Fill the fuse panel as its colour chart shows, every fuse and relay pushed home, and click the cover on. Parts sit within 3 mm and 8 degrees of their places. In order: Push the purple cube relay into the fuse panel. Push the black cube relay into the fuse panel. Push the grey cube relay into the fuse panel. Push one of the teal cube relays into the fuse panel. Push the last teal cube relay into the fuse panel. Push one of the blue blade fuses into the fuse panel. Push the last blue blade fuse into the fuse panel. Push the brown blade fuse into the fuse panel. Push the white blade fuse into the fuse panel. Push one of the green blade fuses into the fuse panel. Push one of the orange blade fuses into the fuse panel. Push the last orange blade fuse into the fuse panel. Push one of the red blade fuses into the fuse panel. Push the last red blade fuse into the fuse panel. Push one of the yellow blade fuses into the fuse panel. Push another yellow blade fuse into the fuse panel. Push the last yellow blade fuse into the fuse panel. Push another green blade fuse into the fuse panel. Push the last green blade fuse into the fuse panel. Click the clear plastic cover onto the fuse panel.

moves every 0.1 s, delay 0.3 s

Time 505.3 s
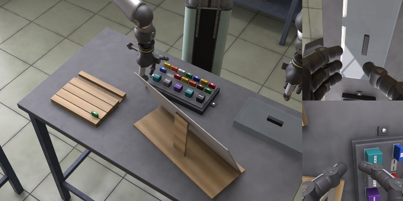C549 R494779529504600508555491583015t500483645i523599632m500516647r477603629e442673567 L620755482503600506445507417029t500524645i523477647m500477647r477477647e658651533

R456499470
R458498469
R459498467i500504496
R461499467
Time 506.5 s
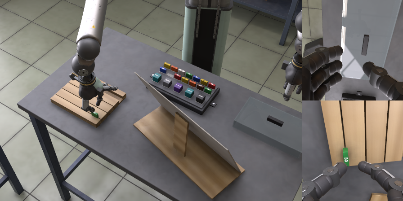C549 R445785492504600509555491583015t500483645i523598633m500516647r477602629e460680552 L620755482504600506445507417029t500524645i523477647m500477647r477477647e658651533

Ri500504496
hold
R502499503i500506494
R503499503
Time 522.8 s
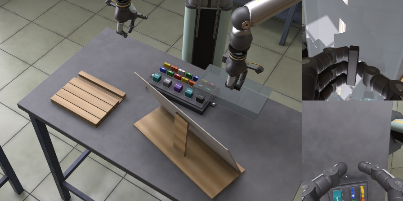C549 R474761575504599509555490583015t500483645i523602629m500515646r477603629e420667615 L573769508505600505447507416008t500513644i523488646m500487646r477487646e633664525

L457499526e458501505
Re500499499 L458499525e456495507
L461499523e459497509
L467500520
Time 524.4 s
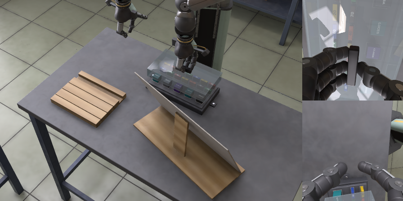C549 R474761575504600509555490583015t500483645i523602629m500515646r477603629e420666614 L531771532504600505445507417008t500513644i523488646m500487646r477487646e594666530

L501508501
hold
hold
hold
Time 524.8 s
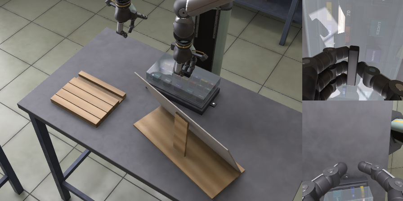C549 R474761575504599509555490583015t500483645i523602629m500515646r477603629e420666614 L530776531505600506444507417008t500513644i523488646m500487646r477487646e593669531

L502499501
hold
L503499501
hold
hold
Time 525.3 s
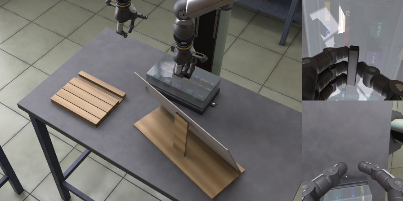C549 R474761575504600509555490583015t500483645i523602629m500515646r477603629e420666614 L530777531505600506444507417008t500513644i523488646m500487646r477487646e593670531

hold
L501499501
L500500501500500499500
L500502501
L501503501
L501503501
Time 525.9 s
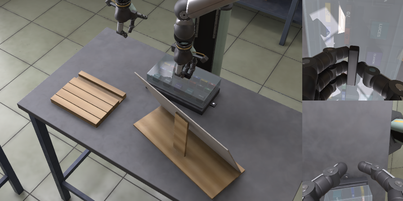C549 R474761575504600509555490583015t500483645i523602629m500515646r477603629e420666614 L531777531505600506444507417008t500513644i523488646m500487646r477487646e593670531

L501503501
L501504501
L502504501
L502504501
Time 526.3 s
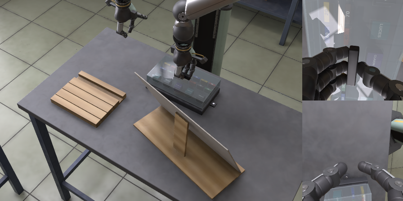C549 R474761575504600509555490583015t500483645i523602629m500515646r477603629e420666614 L530779531506600506444508417008t500513644i523488646m500487646r477487646e592671531

L502504501
L502505501
L502507501
L502508501
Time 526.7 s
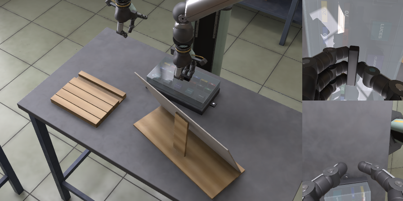C549 R474761575504600509555490583015t500483645i523602629m500515646r477603629e420666614 L530781531505600506444508417008t500513643i523487646m500487646r477487646e591672531

L502509501
hold
hold
L503506502t500487494i500508497m500508497r500508497
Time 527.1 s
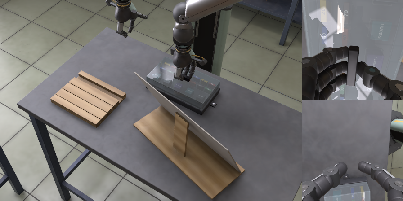C549 R474761575504600509555490583015t500483645i523602629m500515646r477603629e420666614 L530781531505600505444507417008t500512643i523487646m500487646r477487646e591673532

L502502502t500499500i500501500m500501500r500501500
L502501502t500501500i500499500m500499500r500499500
L502499502
Lt500501500i500499500m500499500r500499500
L502499501i500499500m500499500r500499500
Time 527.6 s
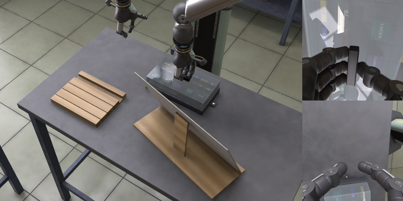C549 R474761575504599509555490583015t500483645i523602629m500515646r477603629e421666614 L530781531505600506444508417009t500513643i523486646m500486646r477486646e591673532

L502498501t500504500i500495500m500495500r500495500
L502497501t500507500i500494500m500494500r500494500
L502491501t500509501
L501484501t500506501
L501475501t500503501
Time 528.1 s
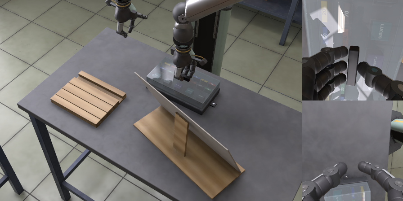C549 R474761575504600509555490583015t500483645i523602629m500515646r477603629e420666614 L530781531505600506444508417016t500517644i523483646m500483646r477483646e591672531

L501468501
L501463502
L501461502e503474500
L501464501e501471502
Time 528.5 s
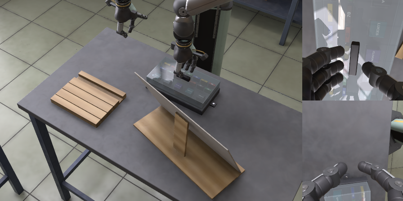C549 R474761575504600509555490583015t500483645i523602629m500515646r477603629e420666614 L531773531505600506444508417026t500523645i523479646m500479646r477479647e593668531

L500470501500500500500e499471504
L500480501e497481504
L501489501
hold
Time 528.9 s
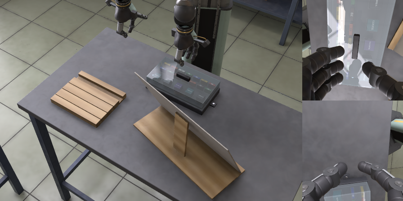C549 R474761575504599509555490583015t500483645i523602629m500515646r477603629e420666614 L531757531505600506444508417026t500523645i523479646m500479646r477479647e595657530

hold
hold
hold
hold
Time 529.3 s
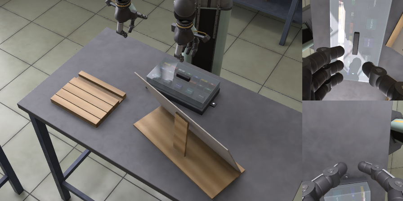C549 R474761575504599509555490583015t500483645i523602629m500515646r477603629e420666614 L530753531506600506444508417026t500523645i523479646m500479646r477479647e595651531

hold
hold
hold
hold
